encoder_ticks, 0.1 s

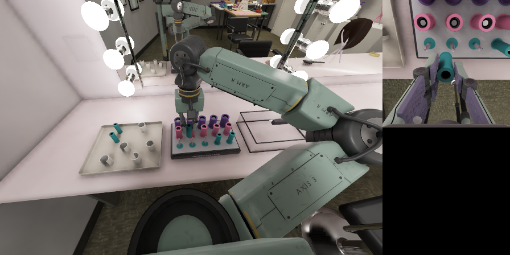R joints 74 105 -63 128 -60 101 -120, 551 -32 177, 0 1 -100, 0 -100 -1, 22. Torso joints 568. Base. Head -6 49. Camera 234 -8 534, 66 -7 -75, -10 -100 0
2893,3247,1337,3500,1361,3193,683,22,568,0,0,2048,1983,2603

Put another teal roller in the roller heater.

2964,3242,1321,3478,1341,3199,586,18,567,0,0,2048,1983,2603
